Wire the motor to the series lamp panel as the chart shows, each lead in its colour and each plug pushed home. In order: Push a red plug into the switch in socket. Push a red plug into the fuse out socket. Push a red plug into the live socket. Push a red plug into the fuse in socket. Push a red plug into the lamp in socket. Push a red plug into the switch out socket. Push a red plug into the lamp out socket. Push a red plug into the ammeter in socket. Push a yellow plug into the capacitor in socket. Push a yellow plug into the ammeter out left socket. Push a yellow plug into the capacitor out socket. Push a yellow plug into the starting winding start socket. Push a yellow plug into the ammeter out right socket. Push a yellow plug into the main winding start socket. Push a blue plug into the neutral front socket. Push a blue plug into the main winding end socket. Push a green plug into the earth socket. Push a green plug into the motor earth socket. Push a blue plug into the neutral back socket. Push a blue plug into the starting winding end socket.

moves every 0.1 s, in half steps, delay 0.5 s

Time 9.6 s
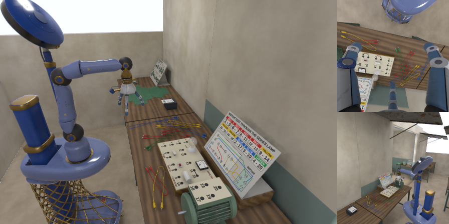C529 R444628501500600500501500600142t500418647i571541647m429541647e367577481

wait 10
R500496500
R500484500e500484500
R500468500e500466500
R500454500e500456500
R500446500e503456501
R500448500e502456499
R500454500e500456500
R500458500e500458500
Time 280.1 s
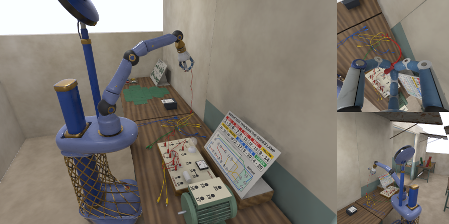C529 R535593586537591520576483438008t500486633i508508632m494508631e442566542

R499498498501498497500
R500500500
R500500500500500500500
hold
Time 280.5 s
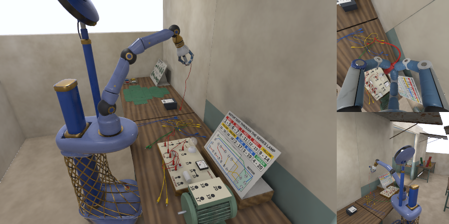C529 R535585586543587524578478441008t500486633i508508632m493508631e441564541

R500500500
hold
hold
hold
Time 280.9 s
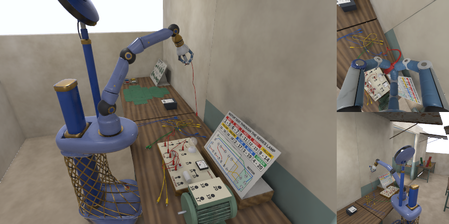C529 R535584586544586525578477442008t500486633i508508632m493508631e440564540

hold
hold
hold
hold
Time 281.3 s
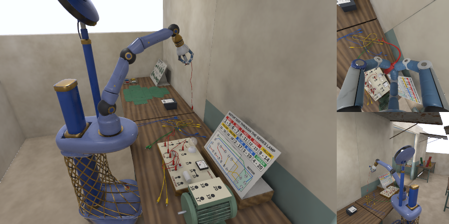C529 R535584586544586525578477442008t500486633i508508632m493508631e440564541

hold
hold
hold
hold
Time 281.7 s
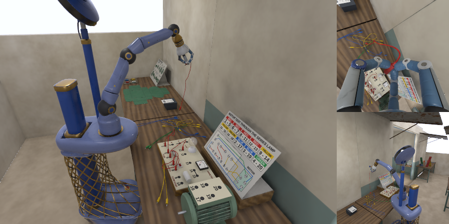C529 R535584586544586525578477442008t500486633i508508632m493508631e440564541

hold
hold
hold
hold
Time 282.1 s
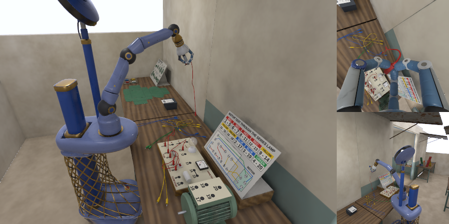C529 R535584586544586525578477442008t500486633i508508632m493508631e440564541

hold
hold
hold
hold
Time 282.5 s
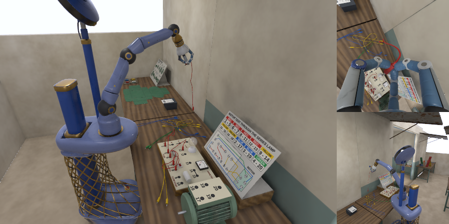C529 R535584586544586525578477442008t500486633i508508632m493508631e440564541

hold
hold
hold
hold
